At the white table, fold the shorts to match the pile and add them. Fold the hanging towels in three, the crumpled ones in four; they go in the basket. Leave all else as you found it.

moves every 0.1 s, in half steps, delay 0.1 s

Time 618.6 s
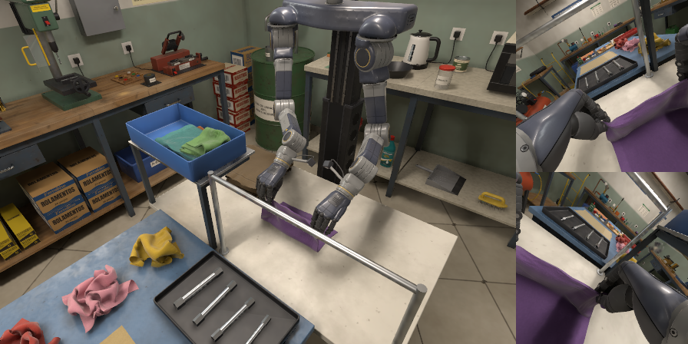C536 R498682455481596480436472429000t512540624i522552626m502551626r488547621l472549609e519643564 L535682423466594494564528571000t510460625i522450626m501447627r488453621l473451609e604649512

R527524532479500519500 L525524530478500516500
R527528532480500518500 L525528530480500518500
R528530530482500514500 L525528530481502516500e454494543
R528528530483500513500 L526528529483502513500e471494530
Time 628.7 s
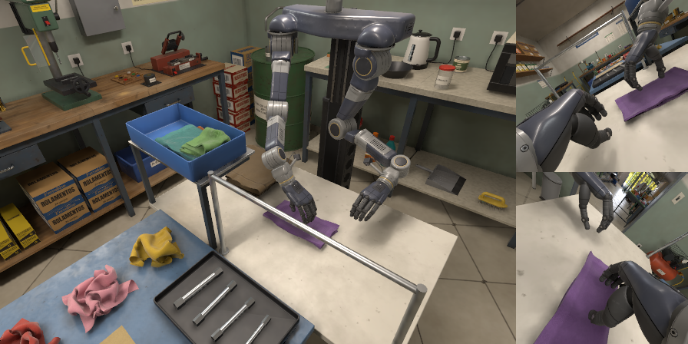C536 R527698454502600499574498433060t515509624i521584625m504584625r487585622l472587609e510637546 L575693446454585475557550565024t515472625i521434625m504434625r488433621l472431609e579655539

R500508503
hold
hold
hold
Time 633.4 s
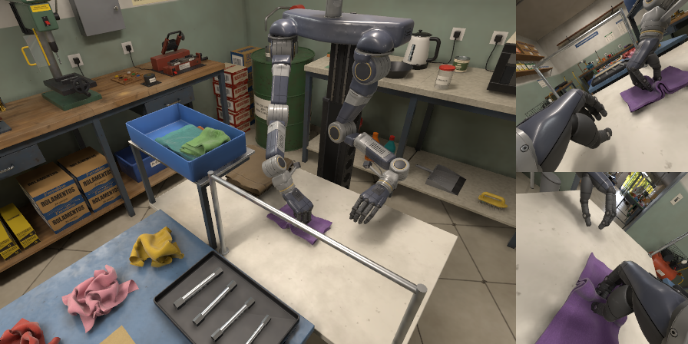C536 R528705453503600496574495433011t515524625i521551626m504550626r488548622l472549609e511640545 L575696446454585475557550565024t515472625i521434625m504434625r488433621l472431609e579659539

Rt502525494i499489496m500495497
R501504506t503532489i498484493m501492496
R501502506t503531489
R501502506t502532489i496484493m501491496
R501500506i493486494r500498499
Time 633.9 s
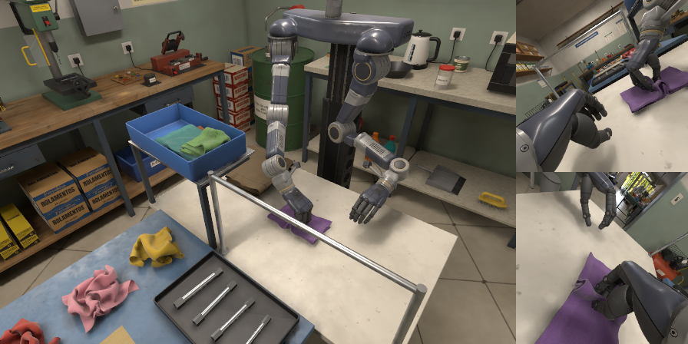C536 R528705453503600497574495433007t516528625i526549625m505551625r488549623l472549609e511640545 L575696446454585475557550565024t515472625i521434625m504434625r488433621l472431609e579659539

Ri495484493
R499500504498500499500t504532488i499482492m501490495
Rt504532488
R498498503
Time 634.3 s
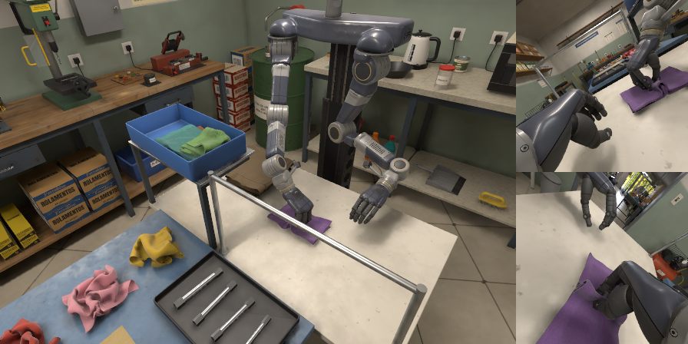C536 R528705453504600496574495433007t514529625i519550626m505550626r487549623l472549609e511641545 L575696446454585475557550565024t515472625i521434625m504434625r488433621l472431609e579659539

R500492503
R502486504502500501500
R503478502502502501500
R503470502502504501500
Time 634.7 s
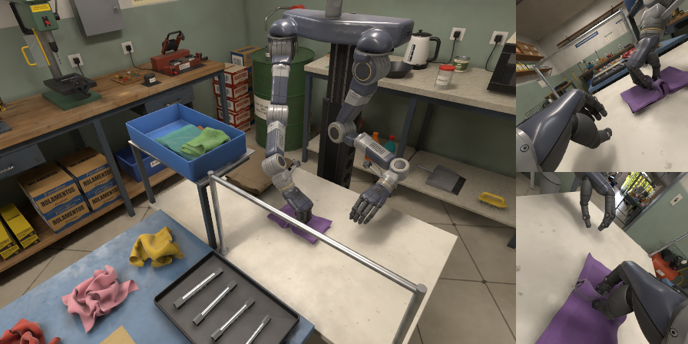C536 R528703453504600497574495433007t515529625i522551626m506550626r487549623l472549609e510641546 L575696446454585475557550565024t515472625i521434625m504434625r488433621l472431609e579659539

R505466504502504501500
R504466505502506501500
R504466508502510501500
R506466509502514501500
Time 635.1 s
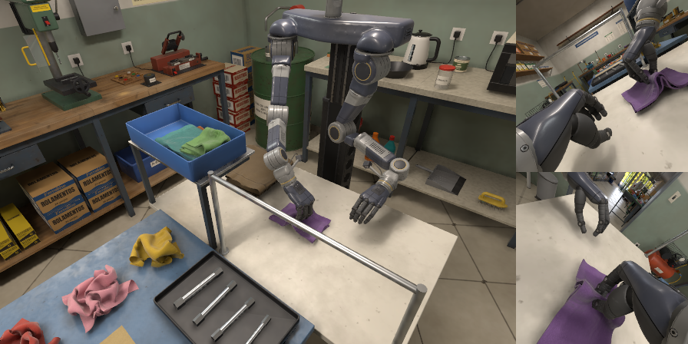C536 R529697454502600498572497430007t515529625i522550626m506550626r487549623l472549609e511642547 L575696446454585475557550565024t515472625i521434625m504434625r488433621l472431609e579659539

R506466512500518503500
R508468513502522504500
R508468513502524501500
R507466515502524501500
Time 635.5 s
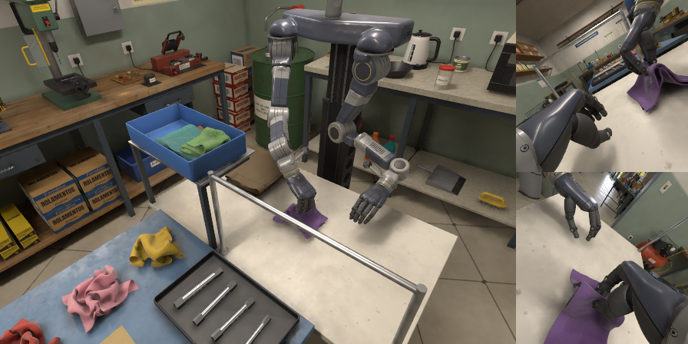C536 R530690456500600499562499421007t515529625i522550626m506550626r487549623l472549609e512646551 L575696446454585475557550565024t515472625i521434625m504434625r488433621l472431609e579659539

R505468516502524501500
R505466514500524500500
R503468512500524500500
R501466513500524500500
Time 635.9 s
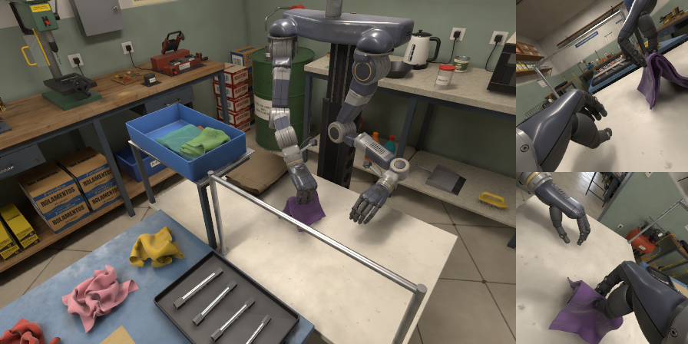C536 R531683458500600500546500411007t514529625i522550626m506550626r487550623l472549609e513649555 L575696446454585475557550565024t515472625i521434625m504434625r488433621l472431609e579659539

R499468514500524500500
R499468514500526500500
R498470516500526500500
R498472513500522500500r501494497
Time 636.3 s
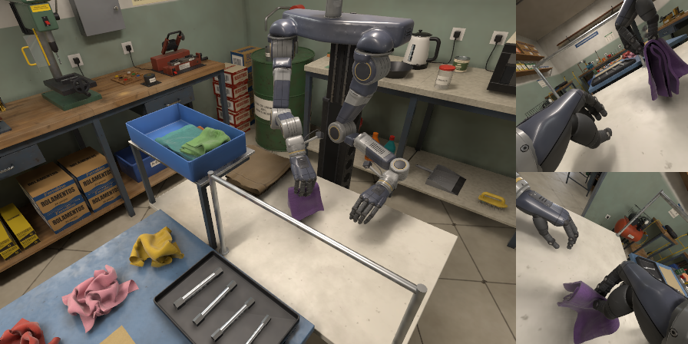C536 R531676461500600500529500404007t513529625i522550626m506551626r487550623l472549609e515651557 L575696446454585475557550565024t515472625i521434625m504434625r488433621l472431609e579659539

R497476510500518500500
R499482509500514500500
R500490507
R499496504502502501500
